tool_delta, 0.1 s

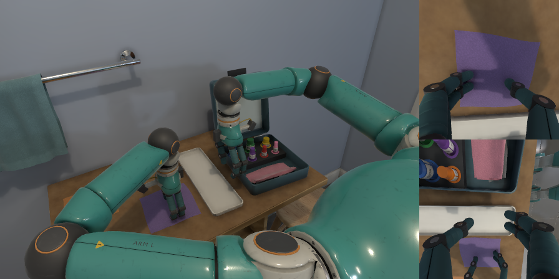R 34 495 629, 1 100 -1, 48 -1 -88, 53, tips 0 -36 145, 12 35 147, -12 35 147. L -141 571 557, -7 99 13, -47 -14 87, 54, tips 0 36 145, 12 -35 147, -12 -36 147. Camera 593, -3 54 84, 100 5 0

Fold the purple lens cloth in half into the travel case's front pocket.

R500500500500500500501t500500500i500500500m500500500 L500484503501500500509t500500500i500492501m500491501
